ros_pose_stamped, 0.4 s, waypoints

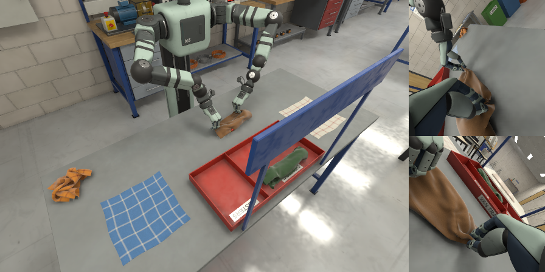R 473 -102 36, -1 3 -100, 99 12 0, 0, tips 12 32 104, 18 44 106, 4 42 106, -11 38 102. L 438 72 36, 0 2 -100, -21 98 2, 0, tips 13 -31 105, 18 -42 105, 6 -41 106, -10 -38 102. Base. Camera 1089 -581 770, -58 39 -72, 56 83 -1
right_pose: {position: {x: 0.4728, y: -0.1020, z: 0.0364}, orientation: {x: -0.662, y: -0.749, z: -0.007, w: 0.011}}
right_gripper: {position: 0.0000}
right_thumb: {thumb_x: 0.0118, thumb_y: 0.0317, thumb_z: 0.1042}
right_index: {index_x: 0.0183, index_y: 0.0438, index_z: 0.1060}
right_middle: {middle_x: 0.0044, middle_y: 0.0425, middle_z: 0.1055}
right_ring: {ring_x: -0.0109, ring_y: 0.0384, ring_z: 0.1021}
left_pose: {position: {x: 0.4383, y: 0.0720, z: 0.0360}, orientation: {x: 0.104, y: -0.995, z: -0.010, w: 0.000}}
left_gripper: {position: 0.0000}
left_thumb: {thumb_x: 0.0134, thumb_y: -0.0311, thumb_z: 0.1055}
left_index: {index_x: 0.0178, index_y: -0.0422, index_z: 0.1055}
left_middle: {middle_x: 0.0064, middle_y: -0.0413, middle_z: 0.1058}
left_ring: {ring_x: -0.0105, ring_y: -0.0378, ring_z: 0.1017}
base: {forward: 0.0000, left: 0.0000, turn_left: 0.000}

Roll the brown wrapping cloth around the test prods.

right_pose: {position: {x: 0.4826, y: -0.1007, z: 0.0541}, orientation: {x: -0.662, y: -0.750, z: -0.017, w: 0.005}}
right_thumb: {thumb_x: 0.0164, thumb_y: 0.0601, thumb_z: 0.0901}
right_index: {index_x: 0.0158, index_y: 0.0258, index_z: 0.0975}
right_middle: {middle_x: 0.0044, middle_y: 0.0351, middle_z: 0.1014}
right_ring: {ring_x: -0.0109, ring_y: 0.0383, ring_z: 0.1021}
left_pose: {position: {x: 0.4535, y: 0.0736, z: 0.0524}, orientation: {x: 0.108, y: -0.994, z: -0.006, w: 0.002}}
left_thumb: {thumb_x: 0.0163, thumb_y: -0.0635, thumb_z: 0.0888}
left_index: {index_x: 0.0158, index_y: -0.0246, index_z: 0.0966}
left_middle: {middle_x: 0.0040, middle_y: -0.0313, middle_z: 0.1001}
left_ring: {ring_x: -0.0105, ring_y: -0.0387, ring_z: 0.1017}
base: {forward: 0.0002, left: -0.0001, turn_left: 0.000}
